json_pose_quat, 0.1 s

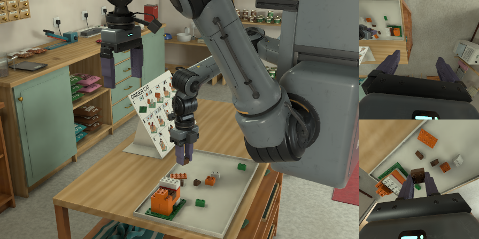R 484 -134 133, 0 0 -100, -27 -96 0, 30. L 440 230 533, 0 0 -100, 0 100 0, 94. Base. Camera -202 997 831, 49 -78 -38, -85 -53 0
{"right": {"position": [0.484, -0.134, 0.133], "rotation": [0.002, 0.991, -0.137, -0.001], "gripper": 0.030}, "left": {"position": [0.440, 0.230, 0.533], "rotation": [0.000, 0.000, -1.000, -0.001], "gripper": 0.094}, "base": [0.000, 0.000, 0.000]}

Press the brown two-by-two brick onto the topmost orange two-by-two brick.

{"right": {"position": [0.477, -0.073, 0.133], "rotation": [0.001, 0.998, -0.059, 0.001], "gripper": 0.000}, "left": {"rotation": [0.000, 0.000, -1.000, 0.000]}}
